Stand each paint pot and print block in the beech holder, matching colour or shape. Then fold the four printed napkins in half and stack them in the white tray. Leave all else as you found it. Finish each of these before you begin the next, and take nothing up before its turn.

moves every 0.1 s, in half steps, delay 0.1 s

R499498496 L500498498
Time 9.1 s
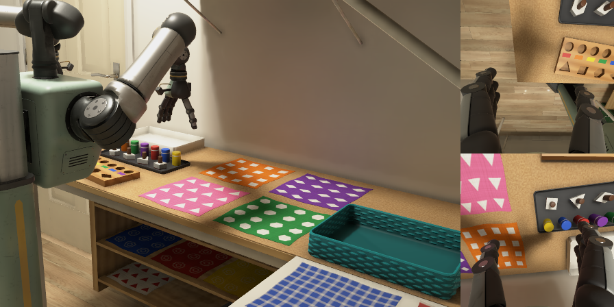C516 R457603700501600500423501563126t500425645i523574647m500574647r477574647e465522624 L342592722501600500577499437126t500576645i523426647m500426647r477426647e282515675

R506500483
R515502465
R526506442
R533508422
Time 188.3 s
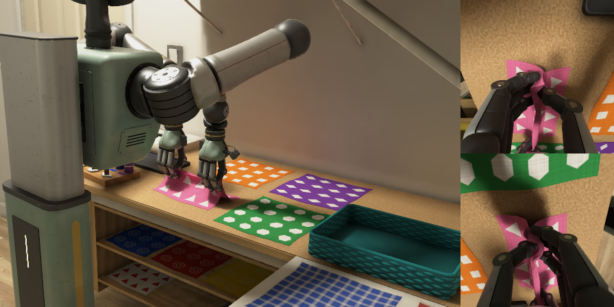C516 R491635623500600500436500423000t500492645i523498644m500509648r477498645e538523582 L459636653500600500564500577000t500506643i523495644m500488646r477496644e407532694

R500478502502500498500 L498478500
R502468502504498497500 L500468500504498497500
R503460504506498497500 L500460502503498495500
R505456503505500495500e492468485 L502456502503500495500
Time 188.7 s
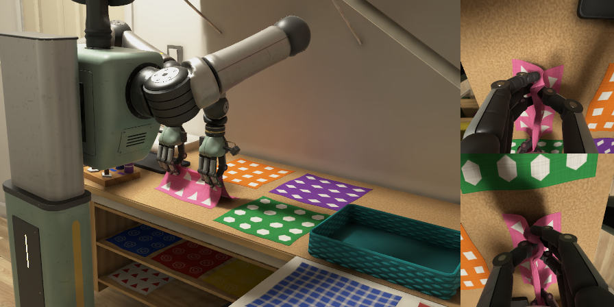C516 R492631623501600501437501423000t500492645i523498644m500509648r477498645e538520580 L459632653501600502564498577000t500506643i523495644m500488646r477496644e407530693

R505456505503500495500e490466485 L503458504504500497500e491466493
R508460511503498495500 L505462507504498497500e492458487
R512464514505498495500 L510464513506498497500e494454485
R519470519505500495500 L515472518505498495500e494466487
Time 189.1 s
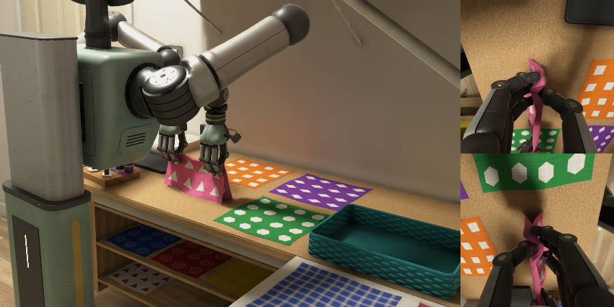C516 R493622625504600504437506422000t500492645i523498644m500509648r477498645e536513577 L460623655504600505563494578000t500506643i523495644m500488646r477496644e404522692

R524478525505500495500 L519478521505498495500
R524486529505498495500 L520486523505500495500
R527490531505498495500 L520490525505500495500
R526492529505500495500 L520492527505498495500
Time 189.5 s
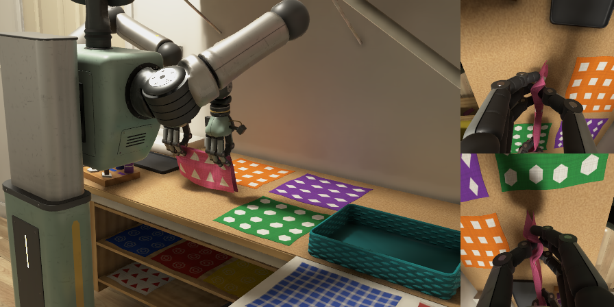C516 R498617631507599509438511422000t500492645i523498644m500509648r477498645e535511575 L464618659507599509562489578000t500506643i523495644m500488646r477496644e403517690

R526492529505500495500 L522490527505498495500
R526492529505500495500 L522490527506500497500
R526492529505500495500 L522492525506500497500
R524492527506498497500 L520494523505500495500
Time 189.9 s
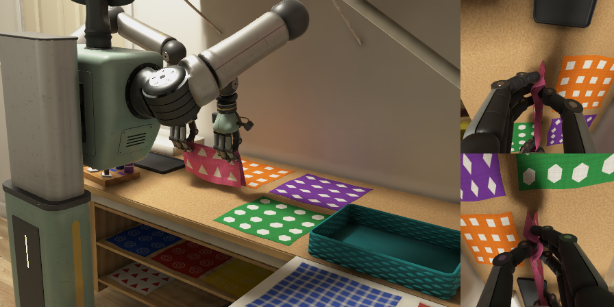C516 R504616638510599512439516422000t500492645i523498644m500509648r477498645e535511575 L469616666510599512561484578000t500506643i523495644m500488646r477496644e403517689

R520494523506498497500 L517494522505500495500
R514496516504500497500e497496505 L512494514
R509496509502500498500 L507494509504498497500
R505496505502500498500
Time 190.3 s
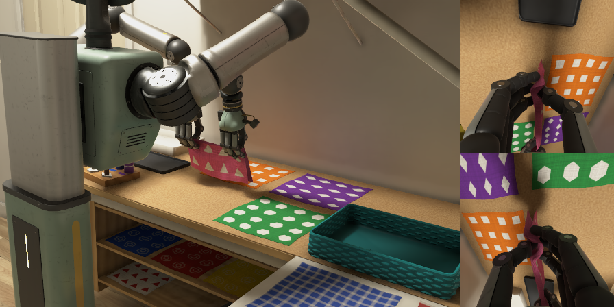C516 R509615643512598516440520422000t500492645i523498644m500509648r477498645e535511576 L473615671512598516560480577000t500506643i523495644m500488646r477496644e404516689

hold
R500498498
hold
hold
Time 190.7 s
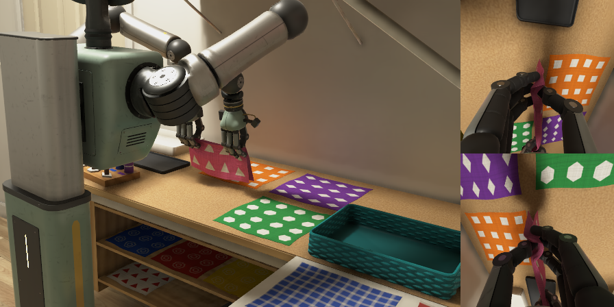C516 R509614644513598516440521422000t500492645i523498644m500509648r477498645e535510576 L474615672513598517560479577000t500506643i523495644m500488646r477496644e404516689

hold
hold
hold
hold
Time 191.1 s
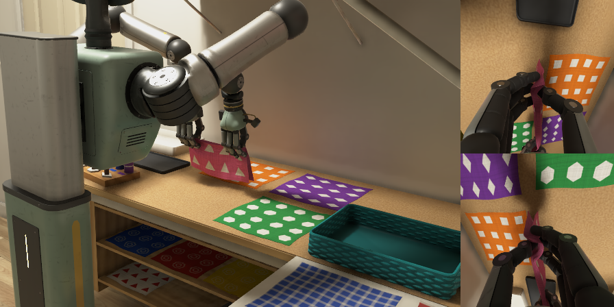C516 R509614644513598516440521422000t500492645i523498644m500509648r477498645e535510576 L474615672513598517560479577000t500506643i523495644m500488646r477496644e404516689

hold
R499506496 L498506498
R497512494502500500500 L497514496
R497520494 L495520497
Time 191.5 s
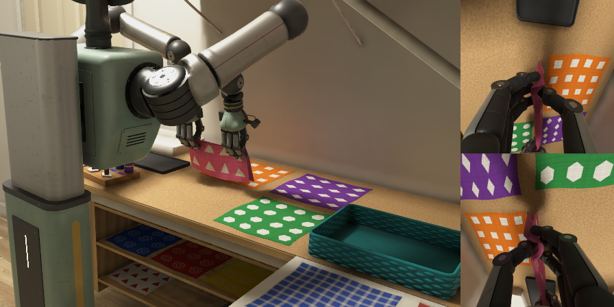C516 R509615644513598517440521422000t500492645i523498644m500509648r477498645e535510576 L474616671513598517560479577000t500506643i523495644m500488646r477495645e404517689

R497526492502500498500 L493524495502500498500
R493526491 L491526491
R490524487504500497500 L488524488504500497500e508508501
R487520482504500497500 L486520484506500497500
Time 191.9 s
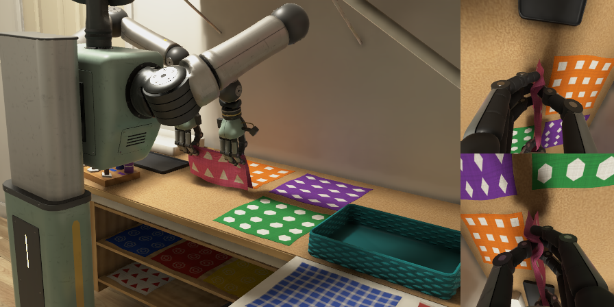C516 R508621643514597518441523423000t500492645i523498644m500509648r477499645e536513578 L473622670514597518559478577000t500506643i523495644m500488646r477495645e405520690

R487518478504500497500 L485516480506500497500
R485516478505500495500 L483516480503500495500
R485516480505500495500 L483516480503500495500
R483516480505500495500 L481518481504500497500
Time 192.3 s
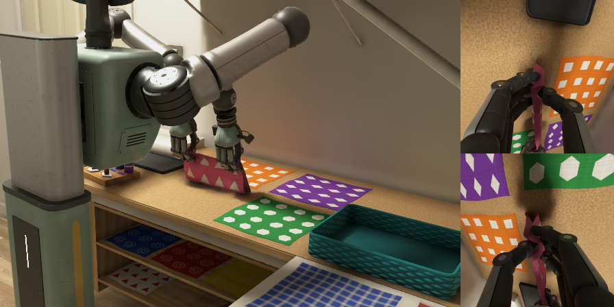C516 R505625639516596522442527423000t500492645i523498644m500509648r477499645e536515578 L470626666517596521559473576000t500506643i523495644m500488646r477495645e407521690

R483516480 L483516480506500497500
R485516478504500497500 L485516480505500495500
R485516478505500495500 L483516480503500495500
R485518480505500495500 L483516480504500497500
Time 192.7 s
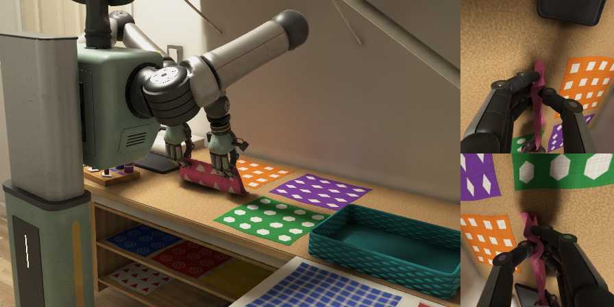C516 R502629635519595525442531424000t500492645i523498644m500509648r477499645e536517580 L467630662519595525558469575000t500506643i523495644m500488646r477495645e410523690

R485518480504500497500e492506515 L483518480506500497500
R485518480504500497500e490506518 L483518480506500497500
R485516480505500495500 L483518480503500495500
R485518480 L485518480503500495500
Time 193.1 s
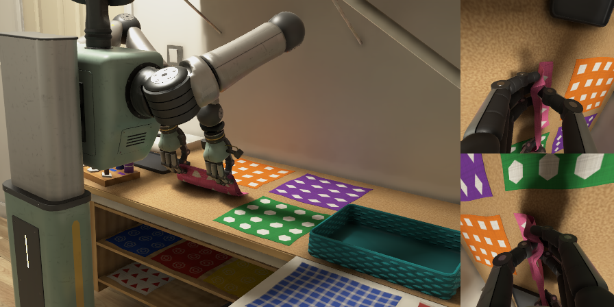C516 R499633631521594528443535425000t500492645i523498644m500509648r477499645e534518584 L463634658521594528557465574000t500506643i523495644m500488646r477495645e415525688

R483518480504502497500 L485516482504500497500
R485518480506502497500 L483518480504500497500
R485516480504500497500 L483518480504500497500
R485516480504500497500 L483516480504500497500e532508481
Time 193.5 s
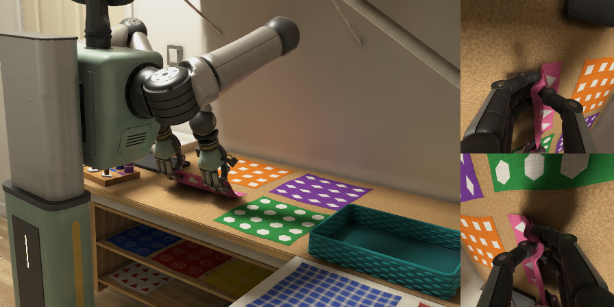C516 R496637627524592531444539427000t500492645i523498644m500510648r477499645e532522589 L460638654524592530556461573000t500506643i523495644m500488646r477495645e420528686

R483516478504500497500 L483514480504500497500
R483512478504500497500 L485512480504500497500
R485508482 L485510482502500498500e529498478
R490506487502500498500 L488506486e525488474
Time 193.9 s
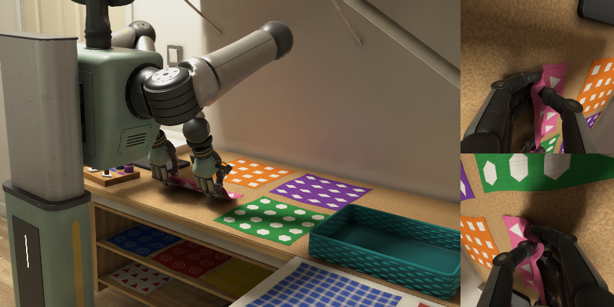C516 R493640623525591533445542428000t500492645i523498644m500510648r477499645e529525595 L457642650525591533556459572000t500506643i523495644m500488646r477495645e428530682

R492504489 L490504489502500500500e519488481
R495502493 Le509496491
hold
hold
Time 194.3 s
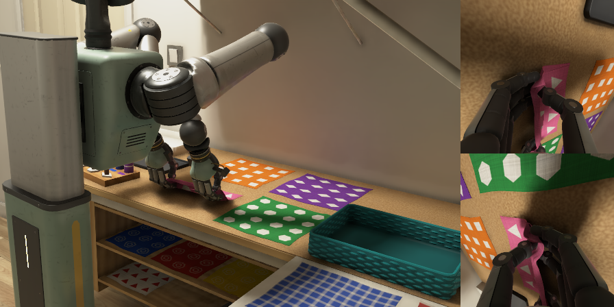C516 R492642621526591534445542428000t500492645i523498644m500510648r477499645e527526598 L456643648526591534555458572000t500506643i523495644m500488646r477495645e433528677

hold
hold
R498498498t500511494i500502500m500489496r500499499 L498498498t500494497i500499501m500507498r500499500
R497496496498500500500t500500497i500511502m500499497r500509501 L495496497498500500500t500504500i500492502m500500499r500493501
R497496494t500488499i500520502m500509498r500518501 Lt500515502i500485502m500492500r500485502
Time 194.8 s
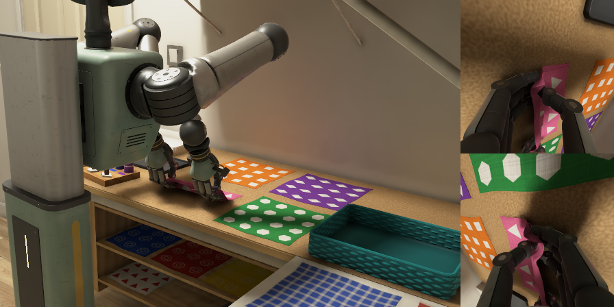C516 R492641621526591534445542428000t500492645i523499644m500510648r477499645e526526598 L456642648526591533555458572000t500506643i523494644m500488647r477494645e433528677

Rt500484500i500516502m500513499 L497498496t500518502i500484502m500489500r500484502
R495498497500500502500t500485501i500516501m500513500r500517501 L497498494
Ri500509501m500507501r500510501 L497498494498500502500
Rt500496500m500503500
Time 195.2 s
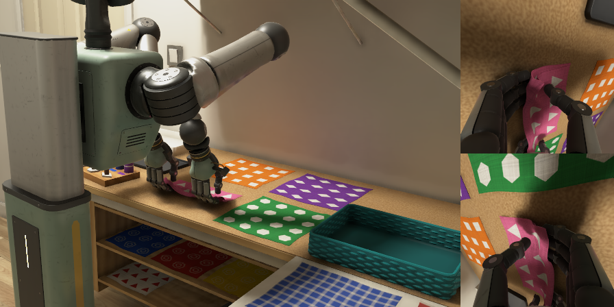C516 R491641620525591533445541428025t500478645i523519646m500521647r477519646e527525597 L455642648525591532556459572026t500522645i523479647m500479646r477479647e432527678

hold
hold
R498498498
R498498498498500500500 L498498498
R495498495494500503500 L495498495496500503500
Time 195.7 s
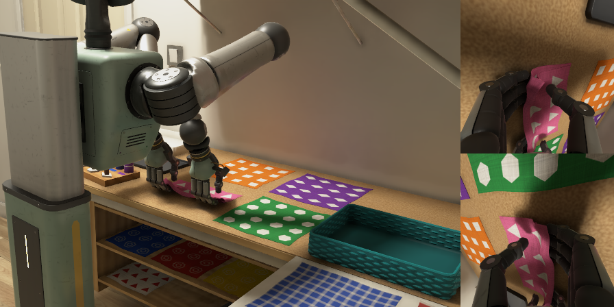C516 R491641620525591533445541427029t500476645i523522647m500523647r477522647e527525597 L455642648525592532556460572029t500524645i523478647m500477647r477477647e432527678

R490498489491500507500 L490498489493500505500
R486496484487500510500 L488496484487500510500
R485496480486500512500 L485496478484500512500
R483496478484500514500 L483496478484500512500
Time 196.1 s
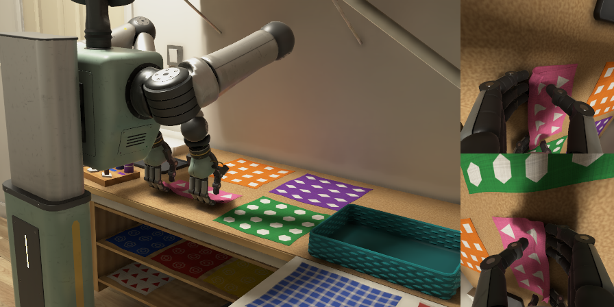C516 R489641617519595525443532424029t500476645i523522647m500523647r477522647e530525594 L453642645520595525558468575029t500524645i523478647m500477647r477477647e428527681

R483494480482500515500 L483494480484500514500
R488486484484500512500 L488486484484500514500
R490478487486500512500 L490478487484500512500
R495470495487500510500e510476470 L495472495487500510500
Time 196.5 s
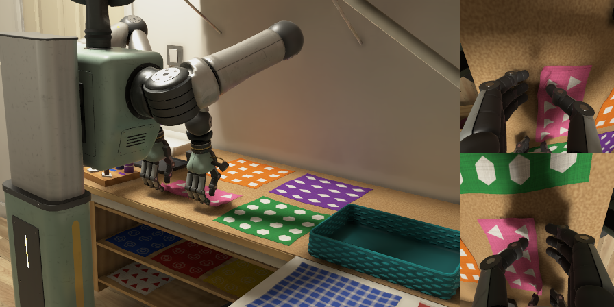C516 R486639613510599513440516422029t500476645i523522647m500523647r477522647e534524588 L450640641510599513560484578029t500524645i523478647m500477646r477477647e421526685

R500466502489500508500 L500468502491500507500
R507468509493500505500 L507468509493498505500
R512472514496500503500 L512472514
R515474520496500503500 L515474518496500503500e476480501
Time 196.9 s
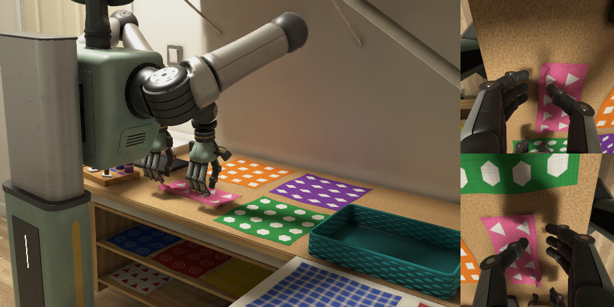C516 R487632614505600506440508421029t500476645i523522647m500523647r477522647e536519582 L451633642505600506560492579029t500524645i523478647m500477646r477477647e413522688

R515476520 L515474520
R515474518498500502500 L515474520498500502500
R515474518498500502500 L515476518498500502500
R515474518496500503500 L515474518498500502500
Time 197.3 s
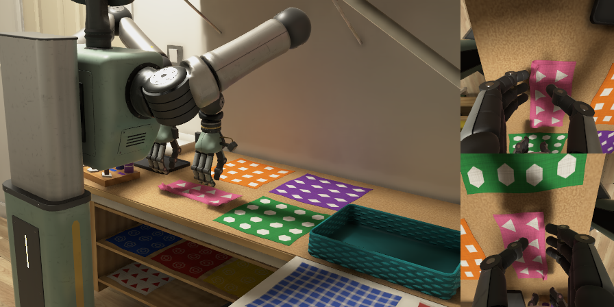C516 R490627619503600504440505420029t500476645i523522647m500523647r477522647e537516577 L454628646503600504561495579029t500524645i523478647m500477646r477477647e408518688

R515474518 L515474518496500503500
R515476518498500500500 L513476518
R515476518498500502500 L513476520498500502500
R513476518498502502500 L513476518498500502500
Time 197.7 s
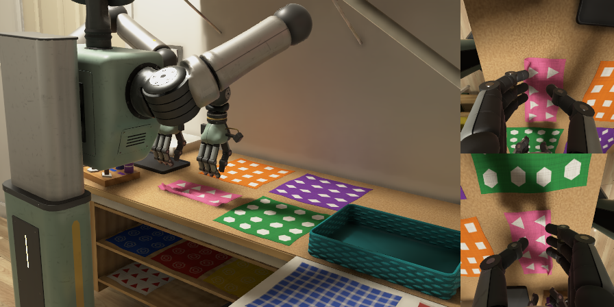C516 R494621623501600502440502420029t500476645i523522647m500523647r477522647e537513575 L458622651502600502561498579029t500524645i523478647m500477646r477477647e405516689

R512478514498500502500e493488497 L512478512498500502500
R508484511498500500500 L509484509
R505490507498500500500 L505490507
R500494502 L503494504500500500500
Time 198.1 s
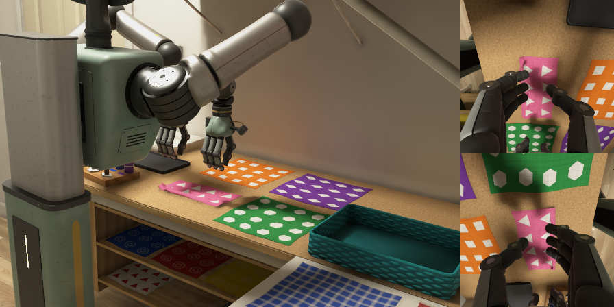C516 R496618626500600500439500421029t500476645i523522647m500523647r477522647e536511574 L460619654500600500561500579029t500524645i523478647m500477646r477477647e403514688

R500496500
hold
hold
hold
R510502513t500498500i500502500m500501500r500502500 L508502513t500502500i500498500m500499500r500498500
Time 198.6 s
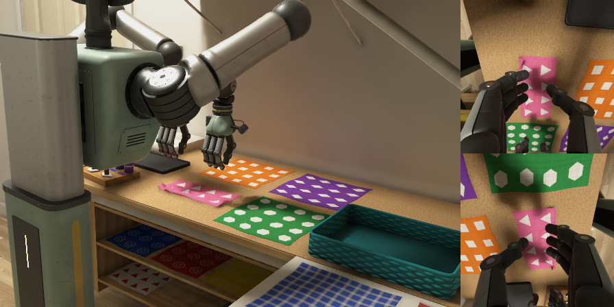C516 R496617627500600500439500420029t500476645i523522647m500523647r477522647e536511574 L460618654500600500561500579029t500524645i523478647m500477646r477477647e403514688

R520504529t500495500i500505500m500505500r500506500 L520504529t500505500i500495500m500495500r500495500
R531508544t500492500i500508500m500508500r500509500 L533506544t500508500i500492500m500492500r500492500
R540510551t500490500i500511500m500510500r500510500 L538508553t500511500i500490500m500489500r500490500e514506498
R542510555500502500500t500489500i500511500m500510500r500510500 L541508557t500511500i500490500m500490500r500490500
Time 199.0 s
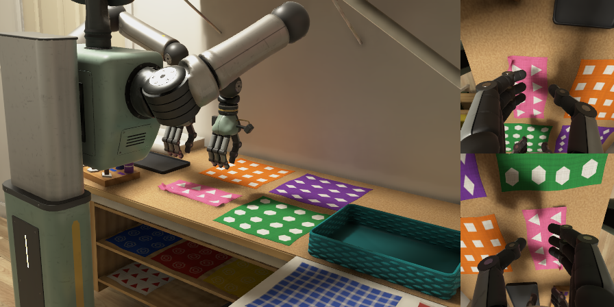C516 R502619634500600500439500420040t500471645i523528647m500528647r477529647e536512576 L466619662500600500561500579040t500529645i523472647m500472647r477472647e404515689

R543508556 L543508558500502500500
R541508557e485510535 L541508559
R543508558 L541508559t500502500
R541508557 L543508558
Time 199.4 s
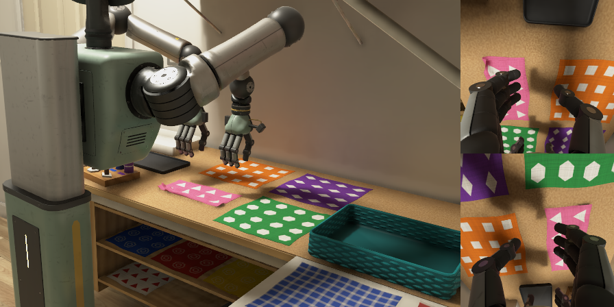C516 R511621648499600500439499421057t500462645i523537647m500536647r477536647e534515583 L475621676499600500562500579057t500538645i523464647m500464647r477464647e408517688

R541508557 L543510556
R543508556502502498500 L543508558
R543510556 L541508559
R543508556 L541508559e542518484
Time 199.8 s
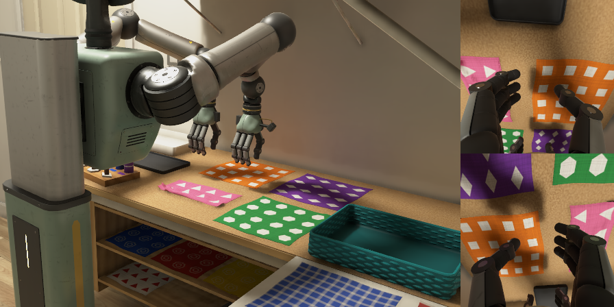C516 R520623661500600500438500421057t500462645i523537647m500537647r477537647e530519591 L485624689499600500562500579057t500538645i523464647m500464647r477463647e415521687

R542510555e475542548 L543510556e547520479
R540516553e475554550 L542516555500502498500e550534481
R540528551e469564553 L542526553e549554487
R539538547e463572554 L539538547e554566484
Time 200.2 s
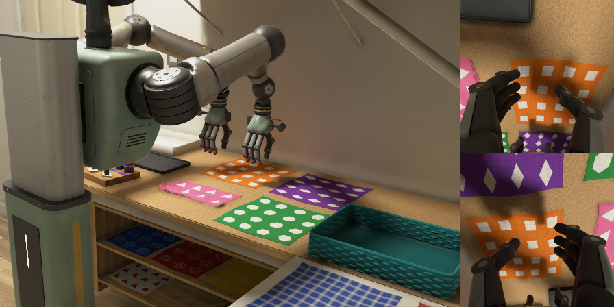C516 R530626673500600500438500421057t500461645i523537647m500537647r477537647e524527600 L494627702500600499562500578057t500538645i523464647m500464647r477463647e424526683

R534546540e459578552 L534546540e557572476
R524552525 L524550527e547568477
R512550512 L512550514e530560486
R505538503 L505540503e519548491
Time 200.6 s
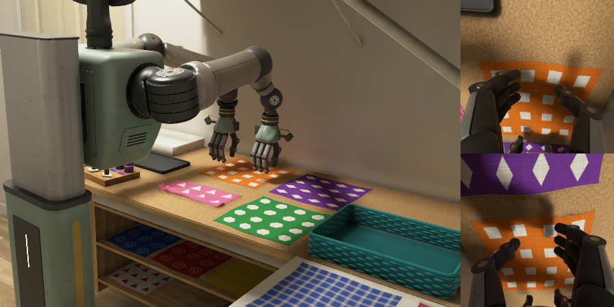C516 R536637682500600500438500421057t500461645i523537647m500537647r477537647e517542610 L501638710500600499563501578057t500538645i523464647m500464647r477463647e435539679

R500526500 L500526500e513536492
R499514496 L498512498
hold
hold
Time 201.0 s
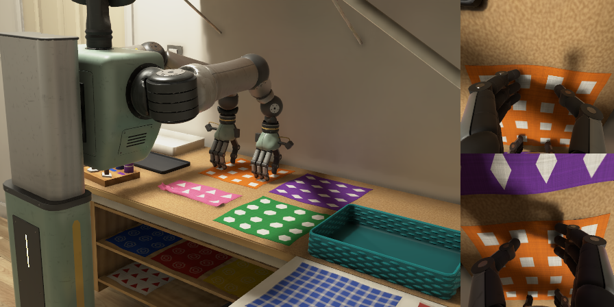C516 R537642682500600500438500421057t500461645i523537647m500537647r477537647e516547612 L501643711500600500562500578057t500538645i523464647m500464647r477463647e436546679

hold
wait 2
L495498497
R497498494
hold
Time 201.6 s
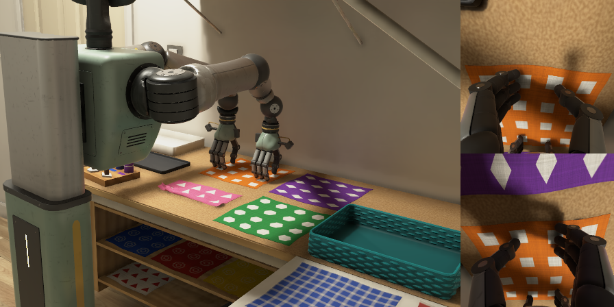C516 R537642682500600501438501421057t500461645i523537647m500537647r477537647e516547612 L501643711500600500562500578057t500538645i523464647m500464647r477463647e436546679

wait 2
R499500496 L497500496
R497502496 L497502496
R497504496 L497504496
R497504496 L495504497
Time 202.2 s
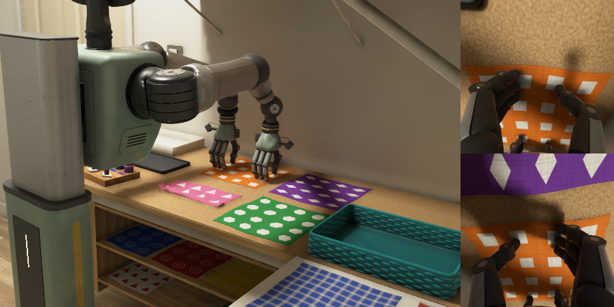C516 R537643682500600501438500421057t500461645i523537647m500537647r477537647e516547611 L501644711500600500562500578057t500538645i523464647m500464647r477463647e436546679

L495504497
R497502496 Li500499500
hold
R499502496 L498502498r500499500
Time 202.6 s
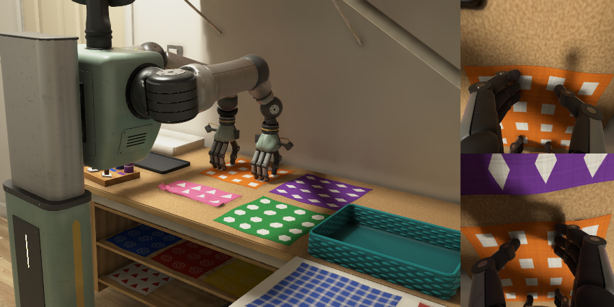C516 R537643682500600500438500421057t500461645i523537647m500537647r477536647e516548612 L501644710500600500562500578057t500538645i523464647m500464647r477464647e436547679

Rr500501500 Li500498500
Lr500499499
R499502496500500500500m500501500
Li500498500m500499500r500498500
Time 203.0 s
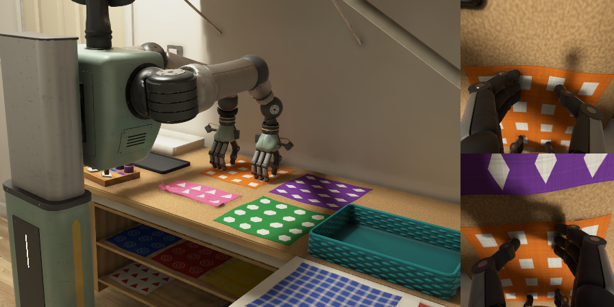C516 R537643682500600500438500421057t500461645i523537647m500536647r477536647e515548612 L501644711500600500562500578057t500538645i523464646m500464647r477464647e436547679

Lr500499500
Rt500502500i500498500m500498500r500499500 Lt500498500i500501500m500502500r500501500
Rt500505500i500495500m500495500r500495500 Lt500495500i500505500m500505500r500505500
R497500496t500509500i500491500m500491500r500491500 Lt500491500i500508500m500509500r500509500
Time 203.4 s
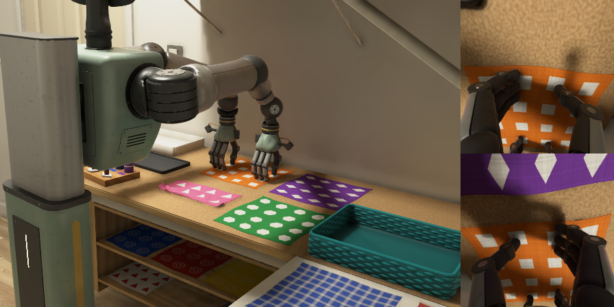C516 R537643682500600500438500422057t500462645i523537647m500536647r477536647e515548612 L501644710500600500562500578056t500538645i523464646m500464646r477463646e436547679

Rt500512500i500488500m500489500r500489500 Lt500489500i500511500m500511500r500511500
Rt500512500i500488500m500488500r500488500 Lt500488500i500511500m500512500r500512500
Rt500512500i500488500m500488500r500488500 Lt500487500i500511500m500512500r500512500
Rm500493500r500496500 Lt500489500i500511500m500512500r500511500
